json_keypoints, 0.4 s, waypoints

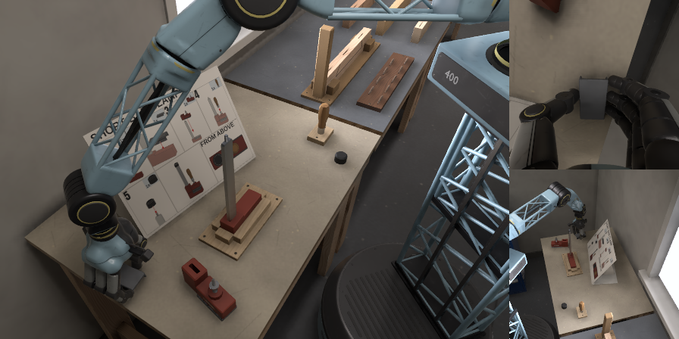R 874 -94 24, 0 0 -100, 69 72 0, 46, tips 0 -37 176, 30 32 178, 0 32 178, -30 33 178. Camera 733 445 837, -22 -67 -71, -95 31 0
{"arm": {"points": [873.7, -94.1, 143.9, 850.8, -117.9, 23.9, 896.3, -70.2, 23.8], "thumb": [0.0, -37.2, 176.4], "index": [30.3, 31.7, 178.4], "middle": [0.0, 32.0, 178.4], "ring": [-30.3, 32.6, 178.3]}}

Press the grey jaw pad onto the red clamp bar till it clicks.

{"arm": {"points": [873.2, -93.9, 180.1, 855.7, -112.0, 60.2, 889.9, -76.2, 60.0], "thumb": [0.0, -23.1, 172.0], "index": [30.3, 24.8, 176.2], "middle": [0.0, 25.1, 176.2], "ring": [-30.3, 25.5, 176.2]}}
